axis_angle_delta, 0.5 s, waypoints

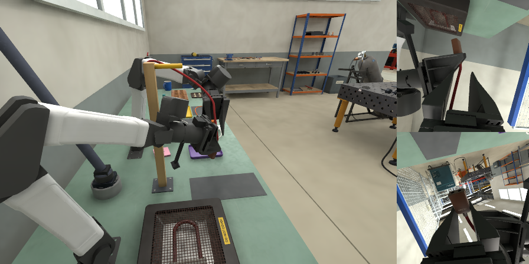R 396 -56 191, 89 34 -31, -31 94 13, 27. L 406 -25 229, 3 -92 -40, 100 4 0, 36. Camera 273 -578 513, 11 89 -44, 99 -13 -1

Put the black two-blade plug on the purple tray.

right position: 0.4 -0.7 0.1; rotation: -0.21 -0.19 -0.96 2.0; gripper: 1.7
left position: -7.6 7.2 -3.7; rotation: -0.68 0.73 -0.09 3.8; gripper: 3.5
